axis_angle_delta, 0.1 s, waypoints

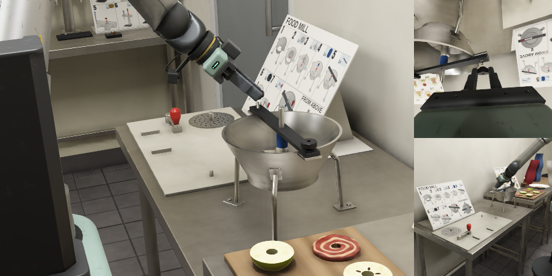R 306 -477 1013, -19 -68 -71, 96 -27 0, 25. Base. Camera -955 -29 1434, 90 -24 -36, -29 -96 -7

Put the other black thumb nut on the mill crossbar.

position: -0.1 0.1 -0.5; rotation: 0.99 -0.06 -0.09 0.4; gripper: 0.0
base: 0.0 0.0 0.0
